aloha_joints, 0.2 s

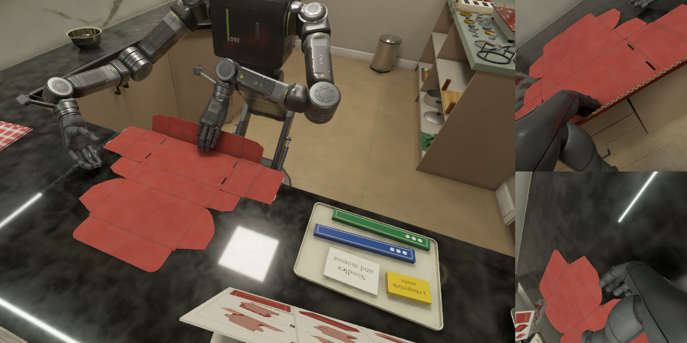R joints 54 27 -19 51 81 -73 76, 660 -227 76, 17 98 -8, 48 -16 -86, 69, tips 15 5 124, 21 89 126, 4 89 125, -12 90 122, -28 92 108. L joints 67 25 -83 121 36 -92 93, 387 -1 25, -10 -14 -99, -99 1 10, 96, tips 15 12 123, 21 -106 124, 4 -106 125, -13 -107 122, -28 -104 102. Torso joints 291. Base. Camera 1055 417 621, -67 -23 -71, -37 93 4
[1.166, 0.434, -1.444, 2.113, 0.637, -1.608, 1.616, 1.00, 0.015, 0.012, 0.123, 0.021, -0.106, 0.124, 0.004, -0.106, 0.125, -0.013, -0.107, 0.122, -0.028, -0.104, 0.102, 0.935, 0.478, -0.332, 0.883, 1.408, -1.282, 1.323, 0.72, 0.015, 0.005, 0.124, 0.021, 0.089, 0.126, 0.004, 0.089, 0.125, -0.012, 0.090, 0.122, -0.028, 0.092, 0.108, 0.291, 0.000, 0.000, 0.000]

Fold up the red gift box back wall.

[1.160, 0.433, -1.447, 2.107, 0.634, -1.601, 1.615, 1.00, 0.015, 0.012, 0.123, 0.021, -0.106, 0.124, 0.004, -0.106, 0.125, -0.013, -0.107, 0.122, -0.028, -0.104, 0.102, 0.936, 0.478, -0.332, 0.883, 1.408, -1.283, 1.322, 0.72, 0.015, 0.005, 0.124, 0.021, 0.089, 0.126, 0.004, 0.090, 0.125, -0.012, 0.090, 0.122, -0.027, 0.092, 0.108, 0.291, 0.000, 0.000, 0.000]
